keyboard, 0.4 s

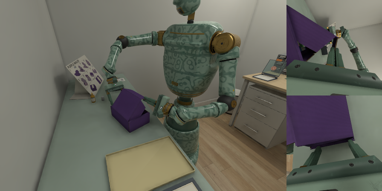R -164 434 756, 26 91 -33, -78 0 -62, 84. L 11 360 646, -81 -12 57, 32 -91 26, 2. Base. Camera 1314, 0 46 89, 100 1 0

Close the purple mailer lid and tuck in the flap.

R> s1 L> d2 r12 w2 i10 l13 x2
